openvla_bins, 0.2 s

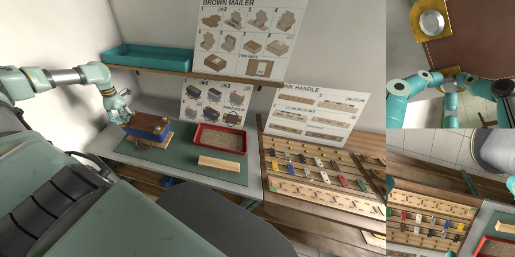R 457 195 215, 0 69 73, -86 -37 35, 142, tips 0 -82 147, 71 41 146, -71 41 146. L -361 -46 665, 0 69 73, 100 0 0, 19, tips 0 17 146, 15 -10 146, -15 -8 147. Base. Camera 1408, 0 -69 -72

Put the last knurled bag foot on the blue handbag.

128 128 128 128 128 128 255 128 128 128 128 128 128 128 128 128 128 128 128 128 188 190 7 128 128 128 128 128 127 128 128 128 128 128 128
